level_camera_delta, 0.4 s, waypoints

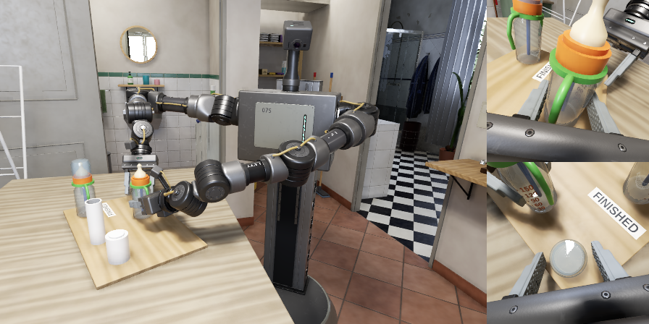R -335 385 911, 8 82 -57, -99 0 -14, 67. L -287 367 800, -76 29 58, 60 -1 80, 53. Base. Camera 428, 1 29 96, 100 -2 0

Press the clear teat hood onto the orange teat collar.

R500504499500500500473 L500500500500500500492 B500500500
